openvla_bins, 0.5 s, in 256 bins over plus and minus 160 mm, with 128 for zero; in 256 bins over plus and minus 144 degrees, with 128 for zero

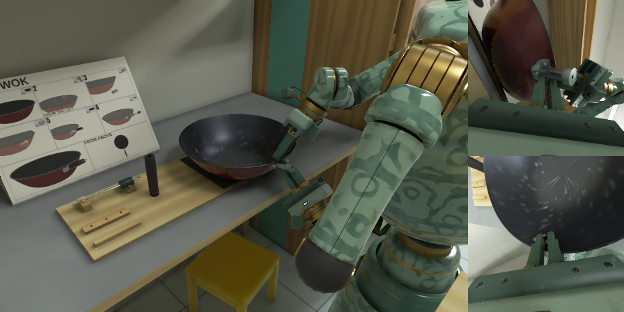R 115 -3 882, -53 79 30, 44 -4 90, 9. L 129 25 882, -54 -80 26, 62 -59 -52, 7. Base. Camera 537, 1 -87 -50

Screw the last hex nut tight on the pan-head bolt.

128 128 128 128 128 128 15 128 128 128 127 127 128 52 128 128 128
